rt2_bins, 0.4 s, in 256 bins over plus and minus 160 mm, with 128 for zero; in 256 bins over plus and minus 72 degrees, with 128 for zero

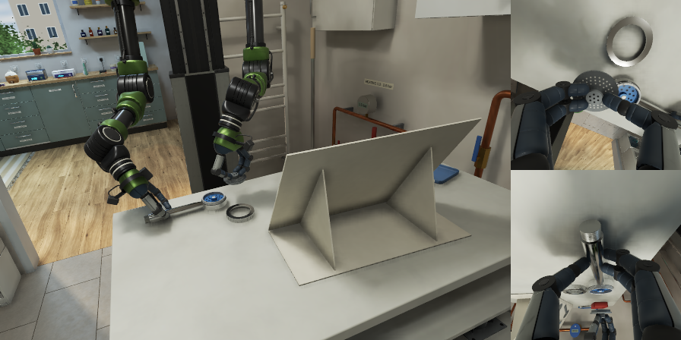R 541 -186 23, -6 47 -88, -99 -14 0, 15, tips 0 -17 145, 12 17 146, -12 14 145. L 516 20 75, -2 4 -100, 53 -85 -4, 16, tips 0 17 129, 12 -17 130, -12 -17 130. Base. Camera 1327 -82 480, -89 18 -43, 23 97 -8

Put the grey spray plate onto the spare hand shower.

0 128 128 128 128 128 128 254 128 130 127 128 127 128 128 127 127 131 90 128 128 128 127 251 128 128 128 128 128 128 128 128 128 128 128 128
